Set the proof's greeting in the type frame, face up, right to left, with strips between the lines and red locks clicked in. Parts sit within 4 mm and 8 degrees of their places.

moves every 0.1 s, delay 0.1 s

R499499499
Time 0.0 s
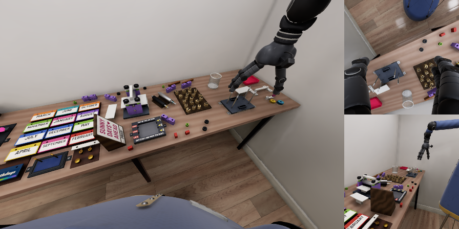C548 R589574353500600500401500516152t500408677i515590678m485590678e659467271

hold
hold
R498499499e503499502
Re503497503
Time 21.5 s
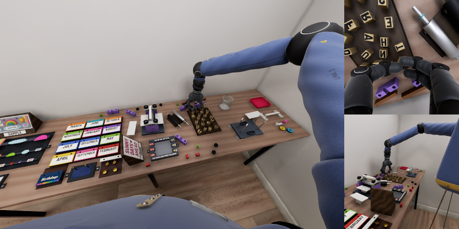C548 R542671416500600501402500519000t500490657i515505659m485515659e612530350

R499500500
R499499500
R500496500500504500500t500497501i500503500m500501500
R500494502500511500500t500491502i500510501m500504501
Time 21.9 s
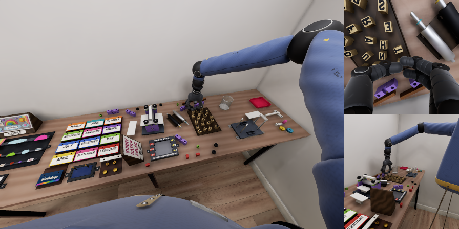C548 R542671416500600500402500520000t500491657i515505659m485514659e612530350

R502495506500521500500t500488502i500515501m500507501
R504499509500529500500t500490501i500513501
R504506510500531500500e499518503
R504512509500527500500
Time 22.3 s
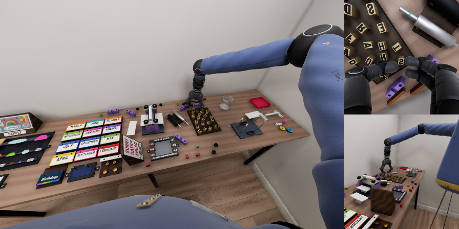C548 R544670419500600500415500553018t500479658i515519660m485521660e613535350

R501516505500516500500
R500517501
R499510499
R499502498501500499500
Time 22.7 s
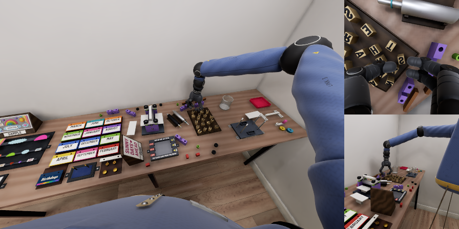C548 R545677421499600499427500569021t500477658i515521660m485521660e613541351

hold
R498498499500500500500
hold
hold
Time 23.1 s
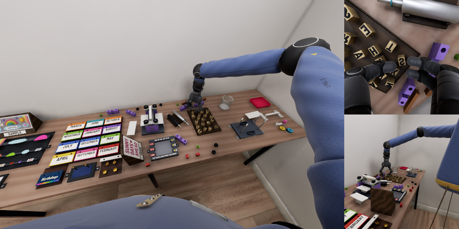C548 R545677421500600500428500569021t500477658i515521660m485521660e613541351

R499503500
R499507499
R498510499500501500500
R498510499
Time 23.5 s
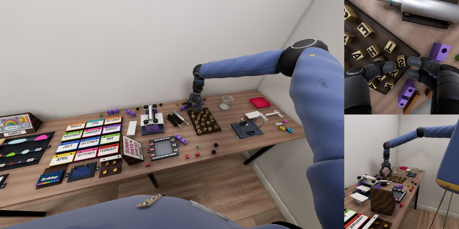C548 R545680421500600500428500569021t500477658i515521660m485521660e612544352

R498508499
R499505499
R499502499
hold
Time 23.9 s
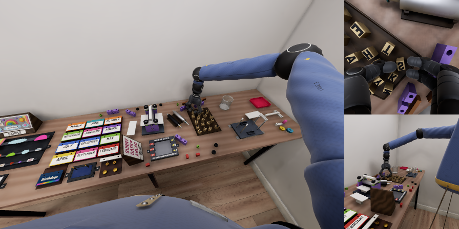C548 R545684421500600500428500570021t500477658i515521660m485521660e612546352

hold
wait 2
R500499499
hold
hold
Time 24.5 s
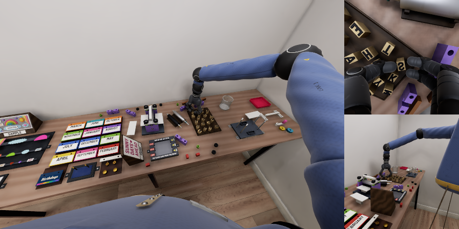C548 R545684421500600500428500570021t500477658i515521660m485521660e612546352

hold
Rt500506500i500495500m500495500
hold
Rt500505500i500495500m500495500
Rt500498500i500498500m500499500
Rt500500499i500499499m500499499
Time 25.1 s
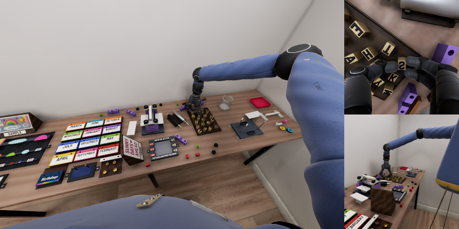C548 R545684421500600500428500570013t500482659i515517661m485518660e612546352

Rt500502498i500498498m500498498
Rm500498499
Rt500503499
Ri500499500
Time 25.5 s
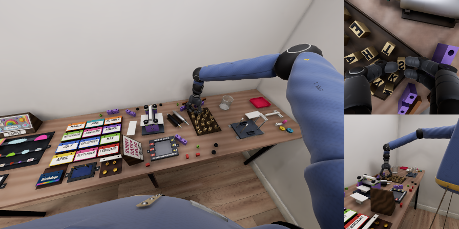C548 R545684421500600500428500570012t500481658i515516659m485517659e612546352

hold
Rm500498499
Rt500501500m500499500
R499499499t500500499i500499500m500499500
Rt500498500i500501500m500501500
Ri500502500m500502500
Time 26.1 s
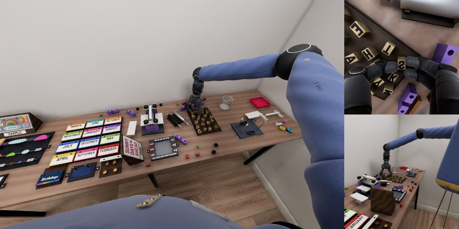C548 R545684421500600500428500570013t500481658i515516659m485517660e612546352

hold
R499497499
Ri500501500
hold
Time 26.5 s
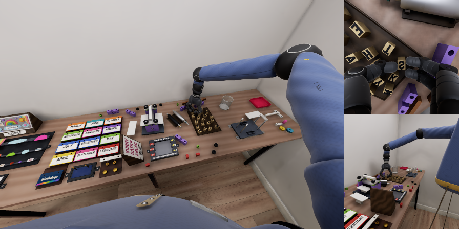C548 R545683421500600500428500570016t500480658i515518659m485519660e612546352

hold
Rt500505501i500496501m500495500
hold
Ri500495500m500495500
Rt500500499i500499499m500499499
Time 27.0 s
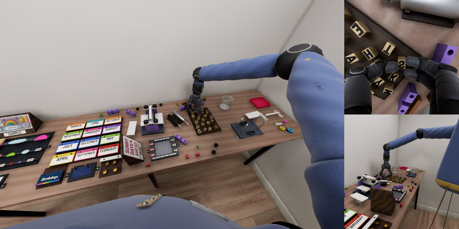C548 R545683421500600500428500570012t500482659i515517661m485517661e612545352

Rt500502498i500498498m500498498
Rt500503497
R499496499i500498499m500497499
R499490499e499493500
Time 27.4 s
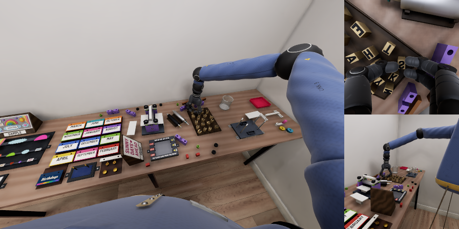C548 R545683421500600500428500570011t500482658i515516660m485516660e612545352

R498480499
R497471497
R492469490500496500500
R481474476500490500500
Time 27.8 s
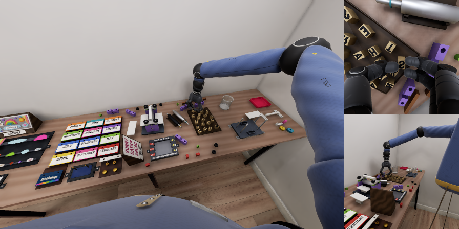C548 R544673420500600500428500569011t500482658i515516660m485516660e614537350

R472483464500486499500e496485500
R466489457499483499500e494486501
R463494454499481500500e490491503
R463496453499481500500e491494503
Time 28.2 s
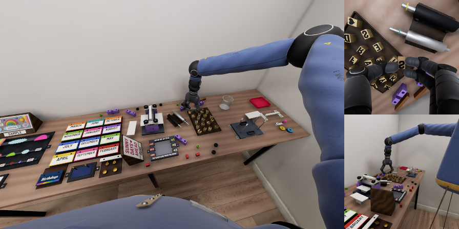C548 R532667404500600500414500551011t500482658i515516660m485516660e612531350

R463497453499481500500e488494504
R463498453499481500500e483497506
R463499454499482500500e481499507
R463501454499482500500e478500508
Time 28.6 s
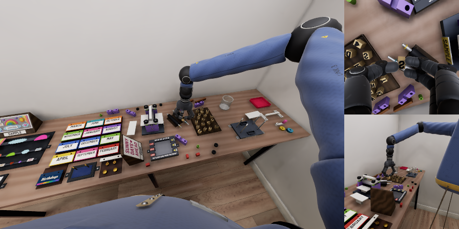C548 R516667383500600500403500523011t500482658i515516660m485516660e604528353

R464502454499481500500e477501508
R463503454499481500500e473502509
R466504456499483500500e474502508
R471504463500485500500e476504507
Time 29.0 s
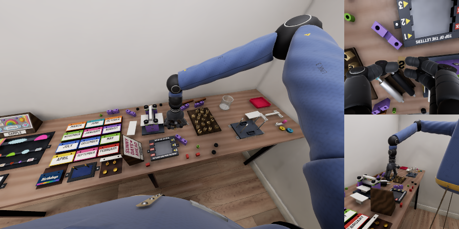C548 R501668363500600500400500495011t500482658i515516660m485516660e592528357

R478504472500488500500e482507506
R486505482499493500500e489506504
R492505489499496501500e494507502
R496502495e500503500
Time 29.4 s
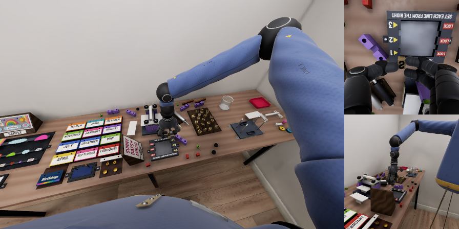C548 R493671352500600500402500479011t500482658i515516660m485516660e586530359

Re502501500
hold
hold
R500506497
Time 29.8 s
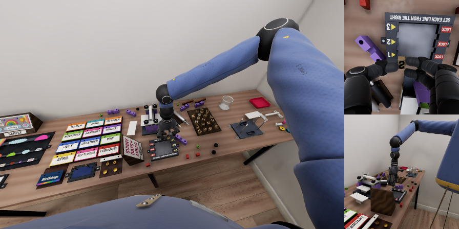C548 R493672352500600500402500479011t500482658i515516660m485516660e585531359

R500510495500500499500t500503499m500496498
R500513495
R499513497
R499513498
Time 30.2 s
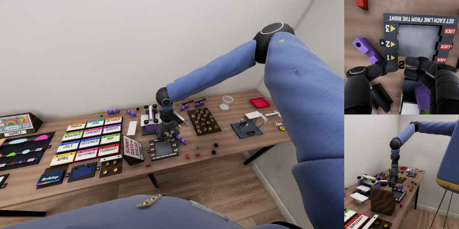C548 R493676350500600500402500479011t500482659i515516660m485516660e584535359

R499512499500499500500
R500509499
R501506499
hold
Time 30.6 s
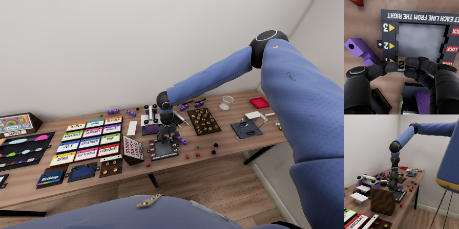C548 R494682350500600499402500478011t500482659i515516660m485516660e584539360

R499500500
hold
R499499499
Rt500502499m500497499
Rt500501500i500499500m500499500
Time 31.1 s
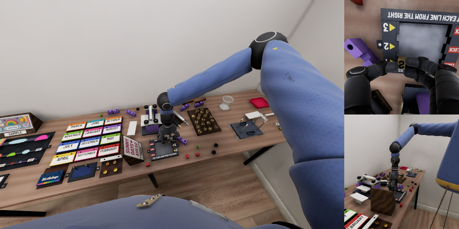C548 R494682350500600500402500478011t500482659i515516660m485516660e584539360

Rt500499500i500501500m500501500
Rt500498500i500503500m500503500
Rt500497500
Rm500503500
hold
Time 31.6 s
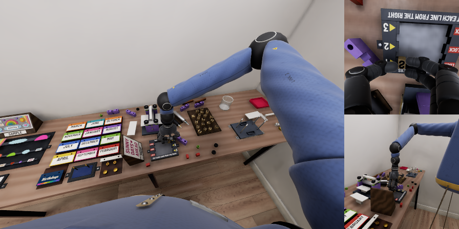C548 R494682350500600500402500478017t500479659i515519660m485519660e584539360

hold
R499498499
R499492499
R500485501500501500500e504488498
R508480507500505500500
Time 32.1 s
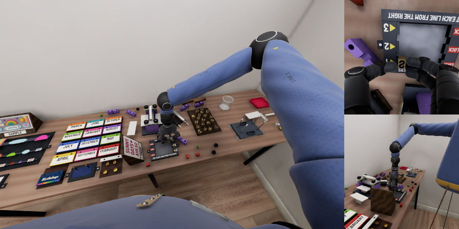C548 R494680350500600500402500478017t500479659i515519660m485520660e585536359

R519479514500509500500
R532486524500514500500
R542493533500519500500e542496487
R546496536500521500500
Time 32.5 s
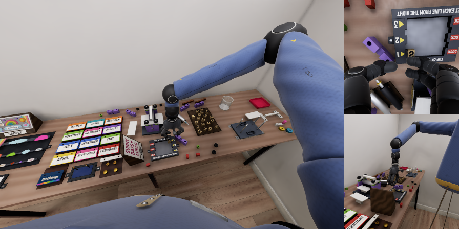C548 R505673359500600500400500495018t500479659i515519660m485520660e600532355

R547497537500522499500
R546498536500522499500
R546498536501522499500e533502486
R546498536501521499500e530500486
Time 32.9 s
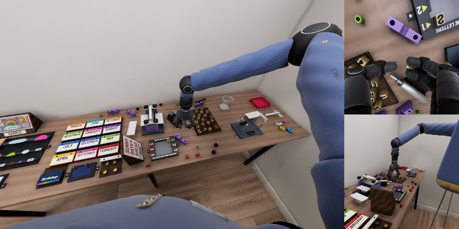C548 R525672376500600499404500529018t500479659i515519660m485520660e616532349

R546499536501521500500e529504486
R545501536501521500500e525509488
R546501536500522499500e521510490
R546502536500522499500e518510491
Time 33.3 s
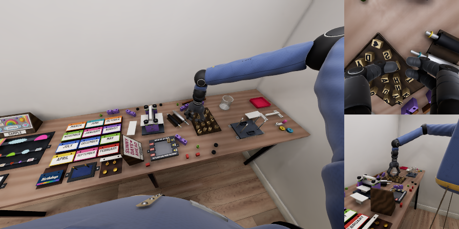C548 R549673395500600499422501562018t500479659i515519660m485520660e628534343

R545503535501521500500e515509492
R539504530501518500500
R532503525501515499500
R521505516501510499500
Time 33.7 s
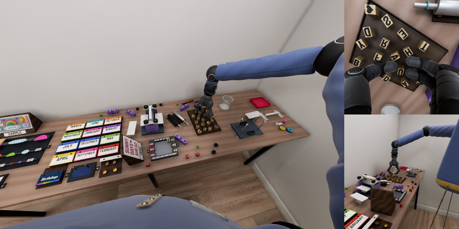C548 R565674408499600499440501580018t500479659i515519660m485520660e633538340

R510506508501505499500
R503504503
hold
R499499499
